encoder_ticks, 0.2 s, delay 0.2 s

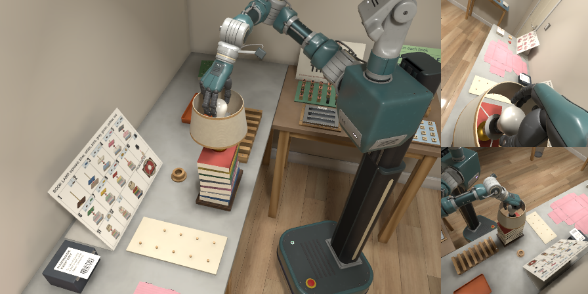R joints 128 56 -107 113 105 -61 16, 495 -115 400, -1 0 -100, 76 65 -1, 62, tips 15 8 125, 24 85 126, 7 85 126, -10 40 66, -21 40 59. Torso joints 714. Base. Camera 690 729 1054, -16 -70 -69, -97 24 -1
3499,2689,834,3329,3240,1355,2235,62,15,8,125,24,85,126,7,85,126,-10,40,66,-21,40,59,714,0,0,2048

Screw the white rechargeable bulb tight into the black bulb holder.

3300,2636,1024,3122,3518,1163,1563,62,15,8,125,24,86,126,7,85,126,-10,40,66,-21,39,60,714,0,0,2048
